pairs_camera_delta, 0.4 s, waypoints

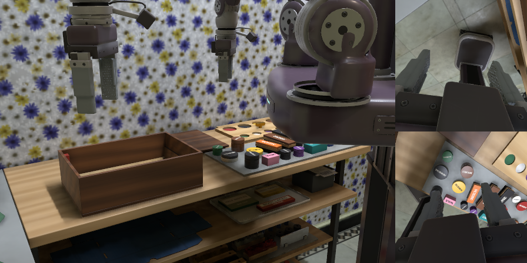R 92 -182 1326, 0 96 29, 28 -28 92, 62. L -168 -56 683, 1 96 29, 15 -29 95, 94. Camera 484, -1 -96 -29

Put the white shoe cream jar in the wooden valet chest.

R: position x=+100 y=+15 z=+60 rotation rx=+2.5 ry=+21.3 rz=+7.3 | L: position x=+0 y=+0 z=+0 rotation rx=+0.0 ry=-0.1 rz=+0.0
